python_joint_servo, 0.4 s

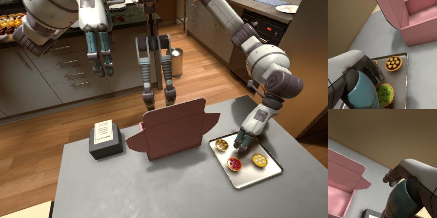R joints 82 43 -43 121 49 -105 53, 674 -165 389, 0 0 -100, 100 0 0, 119, tips 21 -14 152, 30 130 154, 6 130 155. L joints 60 38 -33 75 70 -65 -37, 814 304 37, 0 0 -100, -66 75 0, 72, tips 21 -12 153, 30 -104 155, 6 -104 154. Torso joints 498. Base. Camera 1130 -43 610, -69 5 -72, 13 99 -6
right.servo_j([1.432, 0.744, -0.744, 2.119, 0.861, -1.830, 0.931])
right.gripper.move(0.119)
right.move_thumb(0.021, -0.014, 0.152)
right.move_index(0.030, 0.130, 0.154)
right.move_middle(0.006, 0.130, 0.155)
left.servo_j([1.039, 0.668, -0.584, 1.310, 1.221, -1.132, -0.649])
left.gripper.move(0.072)
left.move_thumb(0.021, -0.012, 0.153)
left.move_index(0.030, -0.104, 0.155)
left.move_middle(0.006, -0.104, 0.154)
torso.move(0.498)
base.move(0.000, 0.000, 0.000)

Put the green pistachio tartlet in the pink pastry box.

right.servo_j([1.432, 0.742, -0.745, 2.115, 0.860, -1.829, 0.930])
left.servo_j([1.029, 0.655, -0.586, 1.278, 1.219, -1.109, -0.676])
left.move_thumb(0.022, -0.012, 0.153)
